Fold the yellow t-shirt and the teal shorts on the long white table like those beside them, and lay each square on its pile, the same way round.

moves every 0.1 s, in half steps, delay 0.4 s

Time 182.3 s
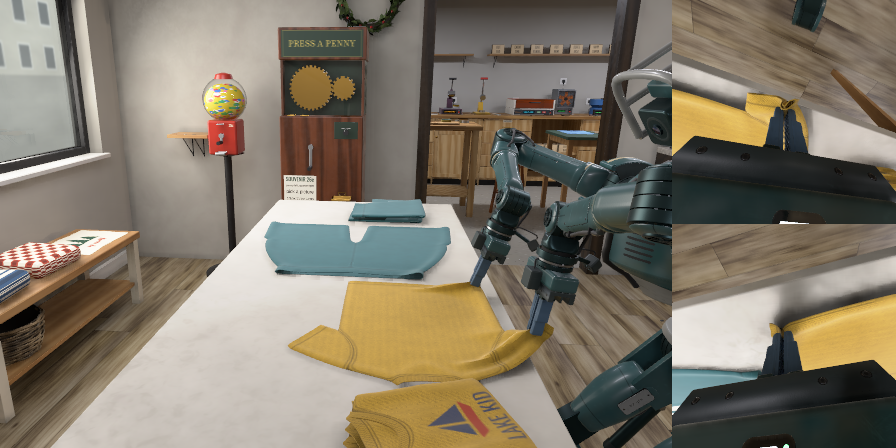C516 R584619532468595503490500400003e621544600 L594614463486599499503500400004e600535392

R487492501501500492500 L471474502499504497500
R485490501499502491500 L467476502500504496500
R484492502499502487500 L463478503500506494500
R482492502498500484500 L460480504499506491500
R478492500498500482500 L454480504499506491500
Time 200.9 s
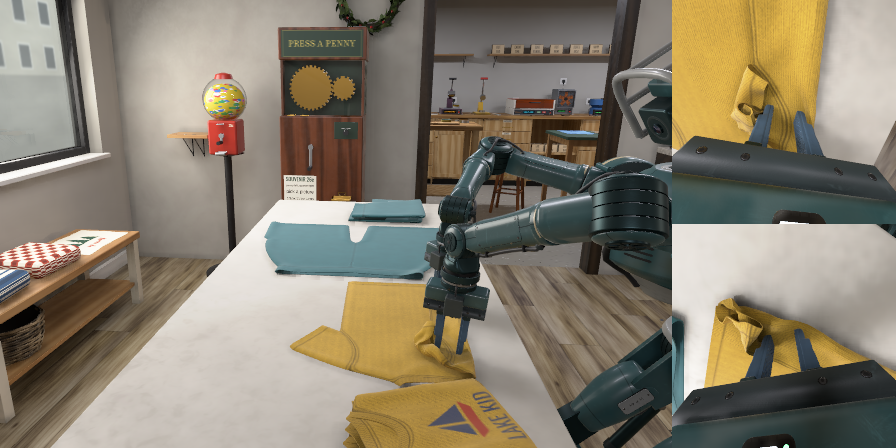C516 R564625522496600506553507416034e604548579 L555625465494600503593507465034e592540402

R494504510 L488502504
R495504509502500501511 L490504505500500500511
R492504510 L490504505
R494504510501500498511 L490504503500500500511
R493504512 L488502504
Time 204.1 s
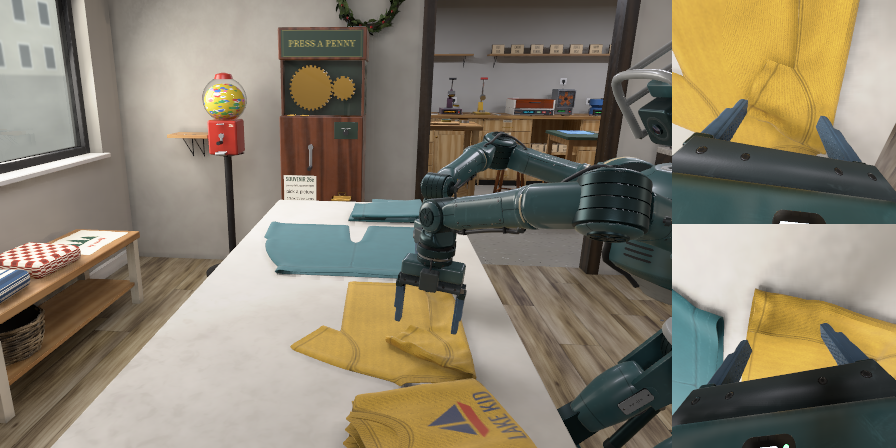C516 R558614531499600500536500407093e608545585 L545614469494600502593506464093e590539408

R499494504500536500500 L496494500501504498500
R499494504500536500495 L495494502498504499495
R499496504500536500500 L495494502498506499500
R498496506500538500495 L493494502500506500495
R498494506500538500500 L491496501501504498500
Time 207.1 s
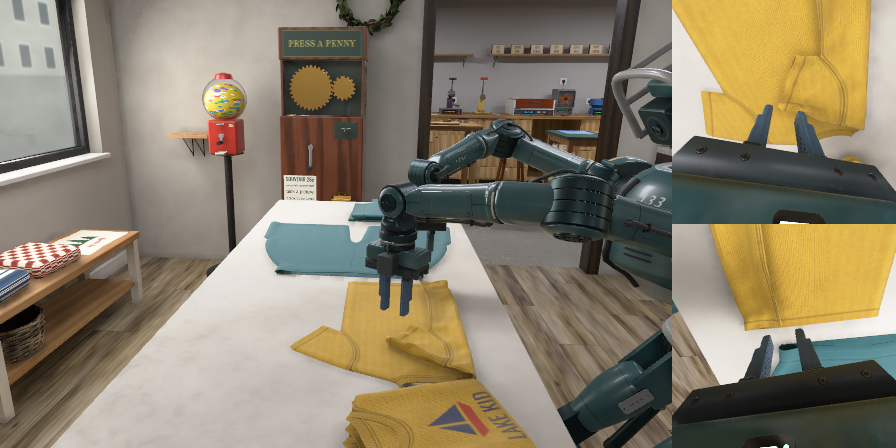C516 R553608543500600500400500500032e612537586 L530608471500600500580500440032e586544421

R500500500500500500497 L500500500500500500497
L500500500
hold
hold
hold
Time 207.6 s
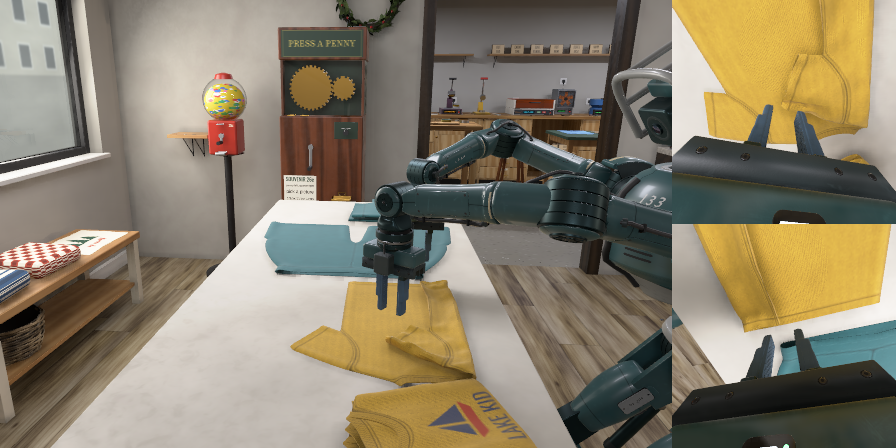C516 R552608545500600500401500510029e612537586 L528609472500600500579500439029e585545423

B503500500
B515501500
B531503500
R494504500500500500500 B545504500
B552504500
B555504500
B551504500
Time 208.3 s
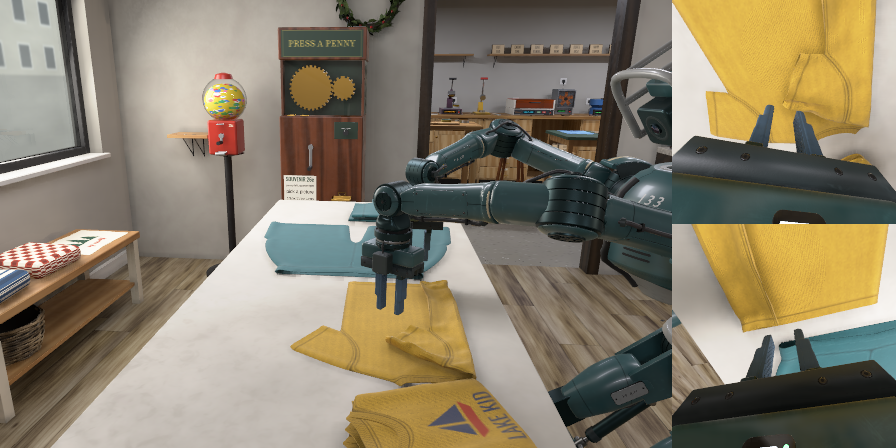C516 R552608545500600500400500510029e610537587 L528608472500600500579500439029e583545423

B542503500
B528502500
B512501500
hold
hold
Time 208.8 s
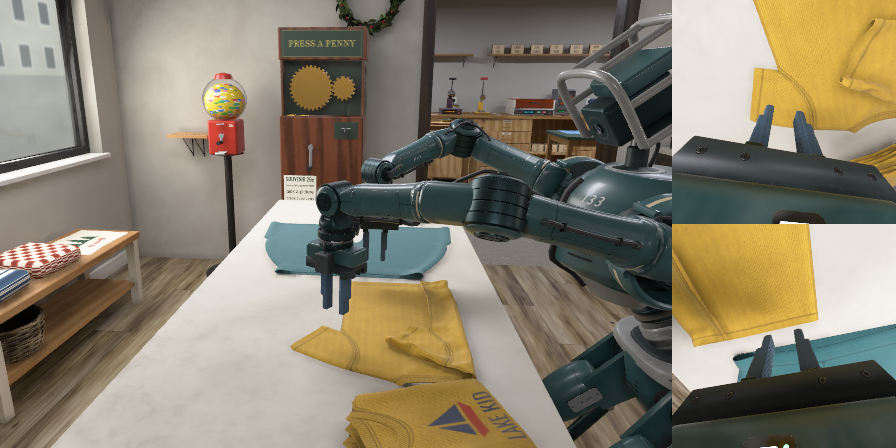C516 R525608545500600500400500510029e583537587 L501608472500600500579500439029e556545424

R500512500 L500512500 B501500500
R500526500 L497526501
R502534501 L496534500
R504536501 L497534501
R502536501 L499534502
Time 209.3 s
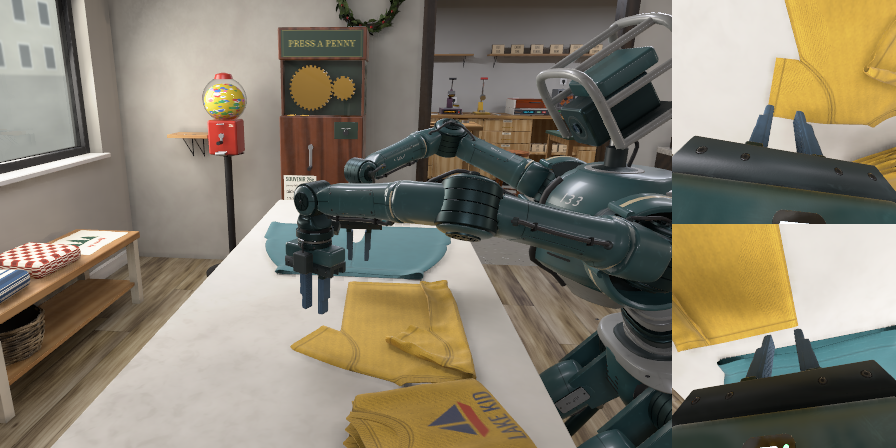C516 R515608545500600500400500510029e575537587 L492608473500600500579500439029e548545424

R500536500 L497538503
R500532500 L497532501
R500526500 L500526500
R500522500 L500522500
R500520500 L500520500
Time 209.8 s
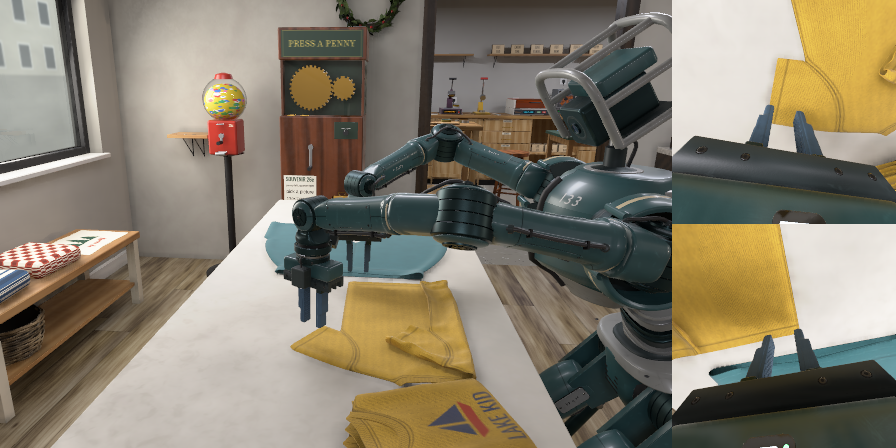C516 R515617546500600500400500510029e574541588 L491617473500600500579500439029e547549425

R500516500 L500516500
R500512500 L500512500
R500508500 L500508500
L500504500
R500504500
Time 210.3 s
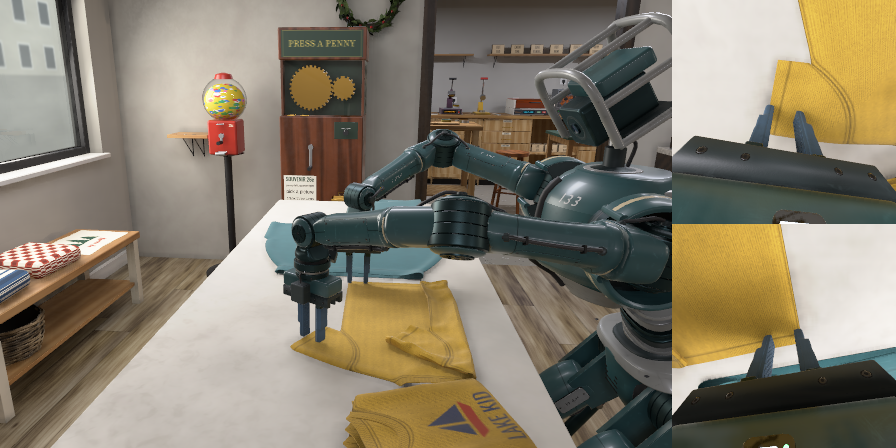C516 R515623546500600500400500510029e572544588 L490623473500600500579500439029e546553425

hold
hold
R502504501500500500497 L501504498500500500497
R503504499500500500493 L503504497500500500504
R504504500 L503502497500500500506
R504504500500500500496 L503504497500500500505
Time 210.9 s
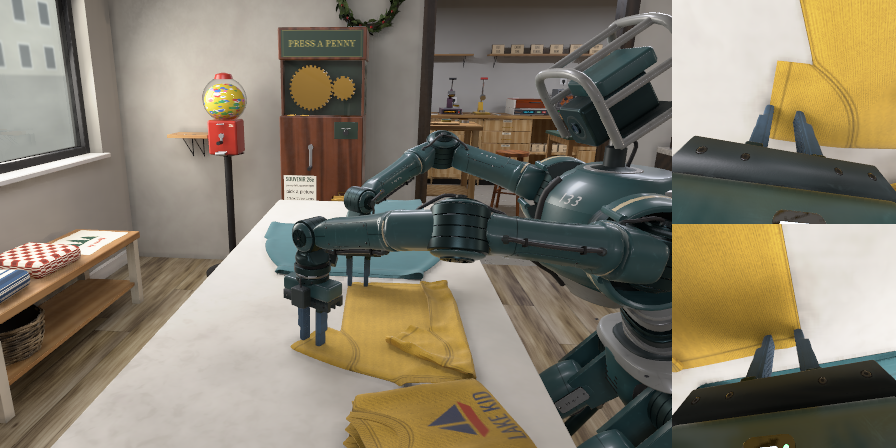C516 R515626546500600500400500510029e572545588 L490626473500600500579500439029e546553425

R504504500 L503504497
R504504500500500500496 L503504497500500500496
R506504500 L504504495
R504504500500500500493 L504504495498502499493
R506504500500500500493 L507504494498500499493
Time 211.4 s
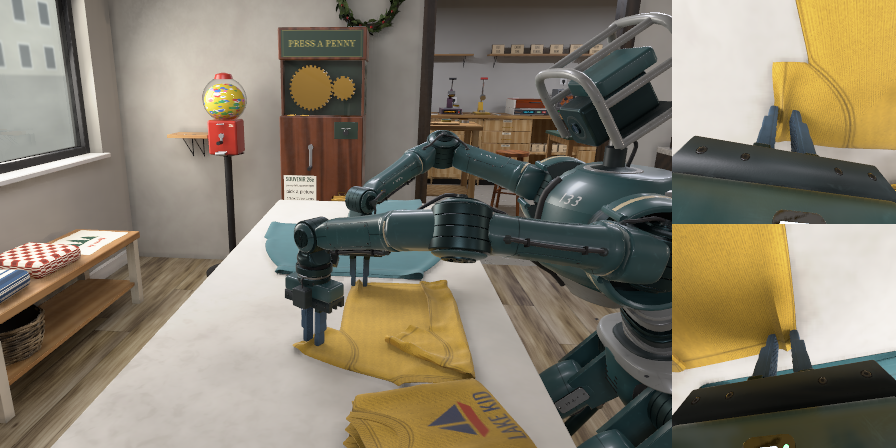C516 R516626545500600500401500510018e572545588 L491626473499600500579501439018e546553424

R508504501 L507504494501500498500
hold
hold
hold
R502500501499500502500 L503494499499498502500
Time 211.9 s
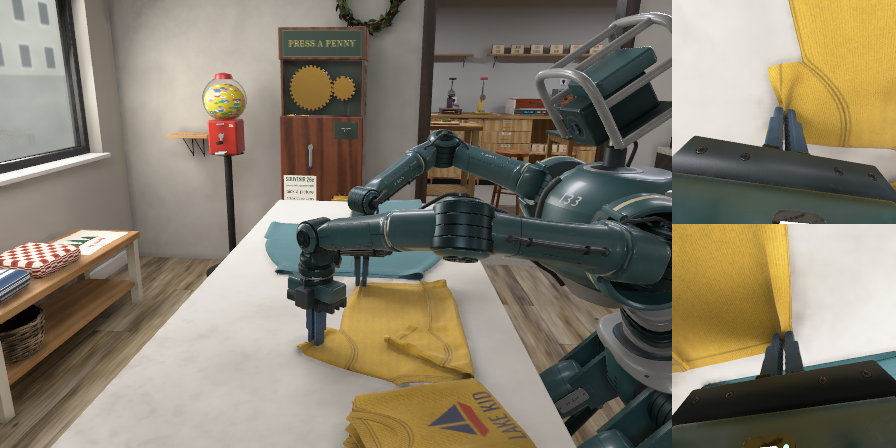C516 R517626545499600500401499510006e573544589 L492626472499600500579501439005e546552423

R504496501500500504500 L504486500501496503500
R504492500502500507500 L504478500502496505500
R503488499502500507500 L507474498504494506500
R503486499499500508500e509482504 L509472499504494506500
R504486500501500509500e512482507 L511470500505494504500
R506486500501500509500e512488509 L513470499505492504500
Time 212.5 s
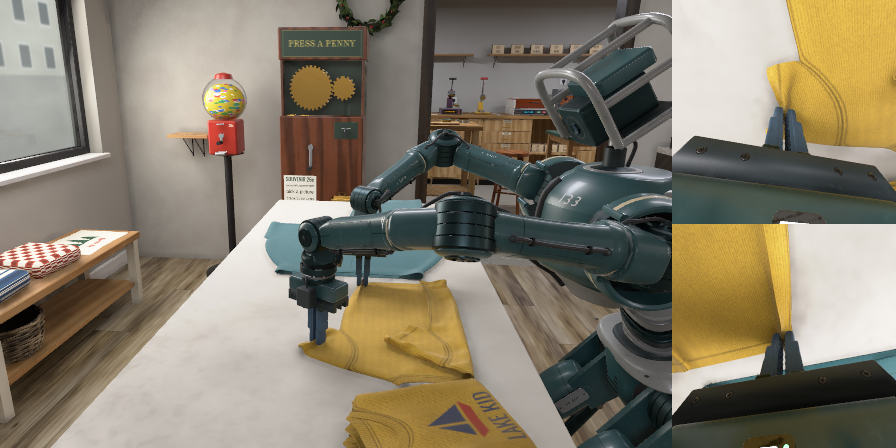C516 R518625545498600500401498510006e574544590 L493624471499600501580501440005e547551421

R504488500500500511500e514488509 L516470498504490506500
R506488500502500511500 L520472497503488508500e516468476
R509488499502500511500 L523470496505484510500
R513488501501500513500e517494517 L527470496505480510500
R515488499501500513500e519502522 L534470496506478511495
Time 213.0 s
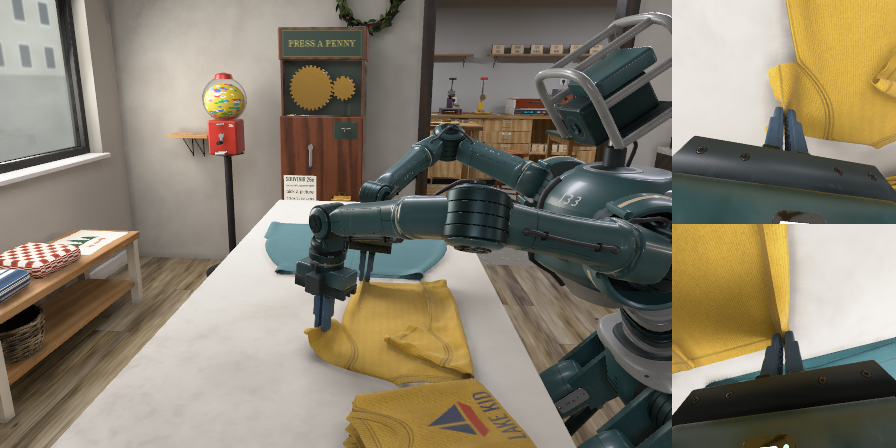C516 R519622545490599501401490510005e577540592 L495617471493600504583508445005e549546415

R515488499501500515500e520502521 L539474498506478511500
R516490498501500515500e518502520 L543478495506476513500
R516494498501500515500 L543486495504476512500
R515500499501500515500 L542494497504474512500
R515502499503500514500 L542500497503474514500
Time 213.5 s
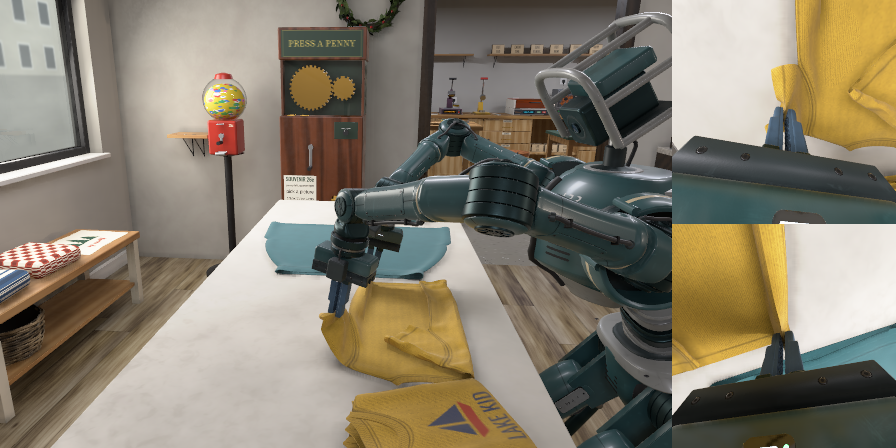C516 R522618545478598502403478510005e581538595 L503608470483598507590518460005e555537407

R516500498503500514500e511510515 L543500495501474513500
R515500499501500515500e514518520 L545500494501472513500
R515502499501500515500e511516517 L545500496501472513500
R513500499501500515500 L542502497501474513500
R511500498501500513500 L540506496502474511500e507476520
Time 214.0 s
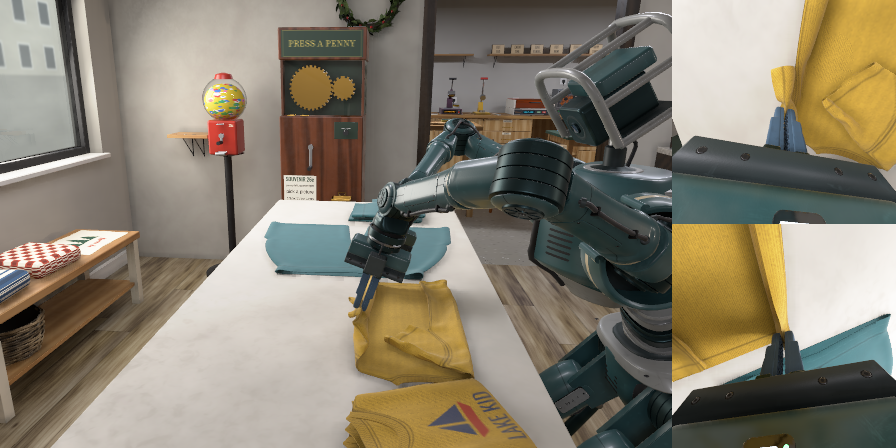C516 R526617545464593504407464509005e585538600 L514605469469595505593531482003e561529401

R511504500502500511500 L540512496500474511500
R511506500502500511500 L540516496498476512500
R509504499500500511500 L536522496498476512500
R509504499501500509500 L533522498498476510500
R507504498501500509500 L530522499499480508500
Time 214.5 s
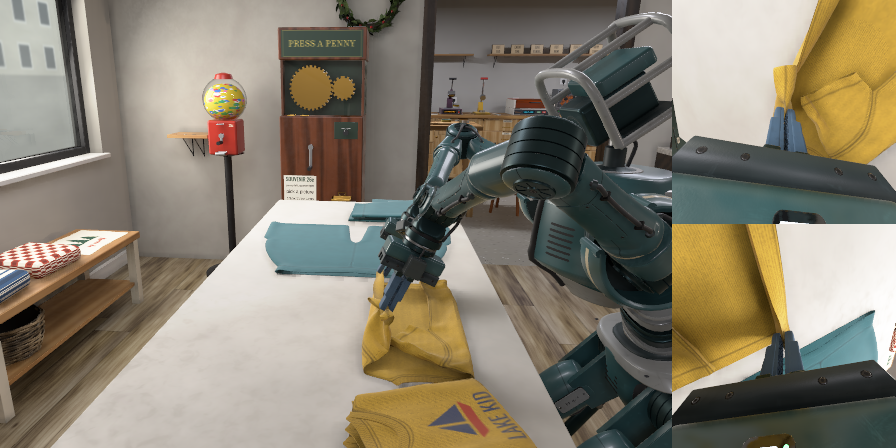C516 R530617544451587505413451509005e588541603 L526606468457590498590543505003e564523403

R507504498500500506500 L529520498499482508500
R506504500500500506500 L527520497498484506500
R504504500 L522518498498486506500
R504504500500500504500 L518518498498488506500
R504504500 L515518499499488504500
